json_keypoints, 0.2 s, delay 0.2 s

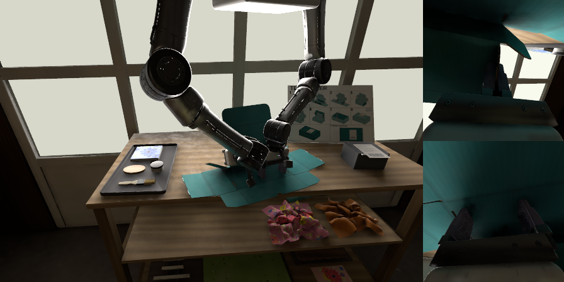R -102 -4 15, 0 0 -100, 17 99 0, 84. L -24 144 98, 88 -16 -44, 18 98 0, 3. Base. Camera -580 548 480, 78 -46 -43, -51 -86 -2
{"right": {"points": [-102.2, -3.6, 134.8, -111.1, -54.8, 14.8, -93.2, 47.5, 14.7]}, "left": {"points": [-130.3, 163.4, 150.9, -22.2, 155.3, 98.1, -26.2, 133.0, 98.2]}, "base": [0.0, 0.0, 0.000]}

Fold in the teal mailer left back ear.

{"right": {"points": [-100.7, -4.5, 124.9, -110.2, -56.7, 5.2, -91.3, 46.1, 4.6]}, "left": {"points": [-129.8, 162.8, 146.8, -22.8, 152.8, 92.6, -26.5, 133.2, 92.6]}, "base": [0.0, -0.2, 0.000]}
